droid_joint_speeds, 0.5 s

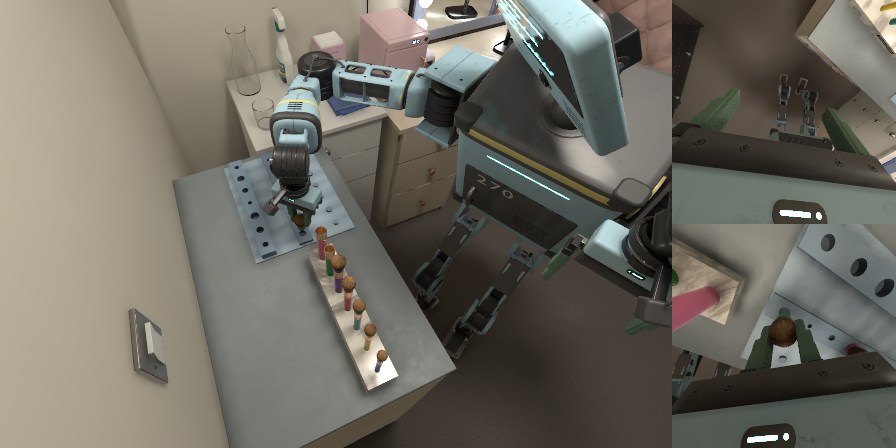R joints 110 72 -88 113 88 -89 21, 439 -383 82, 0 0 -100, 33 -94 0, 29. L joints 147 43 -83 114 125 -106 78, 362 180 342, 0 0 -100, 0 -100 0, 110. Torso joints 430. Base. Camera 758 58 818, -41 -40 -82, -69 73 -1

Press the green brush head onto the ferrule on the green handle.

[0.40, -0.27, 0.17, -0.11, 0.36, -0.44, 0.21, 1.00, 0.00, 0.00, 0.00, 0.00, 0.00, 0.00, 0.00, 0.00, 0.000, 0.000, 0.000, 0.000]
